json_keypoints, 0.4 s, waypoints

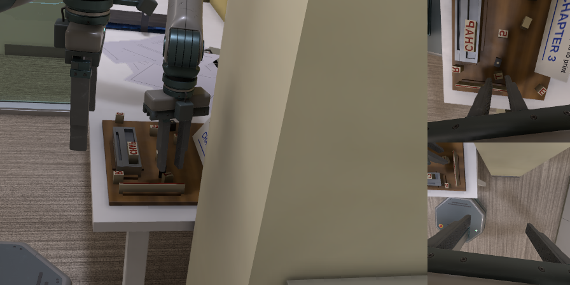R 333 -403 273, 0 0 -100, 0 -100 0, 128. L 499 -157 68, 0 0 -100, 93 37 0, 30. Camera 404 -1240 686, 15 88 -45, 99 -10 13
{"right": {"points": [333.9, -403.2, 392.6, 333.5, -329.0, 272.7, 333.5, -477.0, 272.4]}, "left": {"points": [498.4, -157.0, 188.3, 521.6, -147.8, 68.3, 475.5, -166.4, 68.2]}}

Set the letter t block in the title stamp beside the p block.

{"right": {"points": [334.0, -403.2, 392.5, 333.5, -328.9, 272.7, 333.7, -476.9, 272.4]}, "left": {"points": [498.3, -157.7, 158.1, 521.4, -148.1, 38.2, 475.3, -167.1, 38.1]}}
